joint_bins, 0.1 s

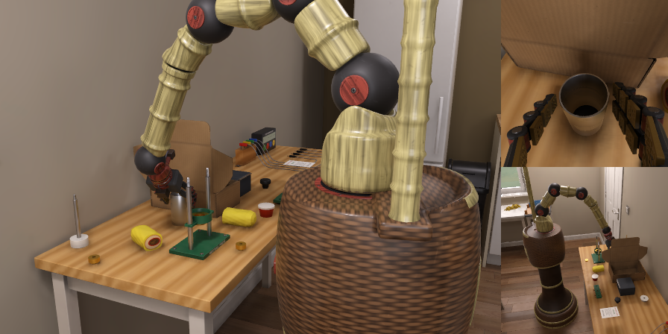R joints 23 39 51 65 -87 43 -35, 573 -431 937, 0 -74 -67, -100 1 -1, 77. Torso joints 412. Base. Camera 83 917 1432, 18 -95 -26, -98 -19 -1

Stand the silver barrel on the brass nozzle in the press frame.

128 128 128 128 128 128 128 93 128 128 128 128
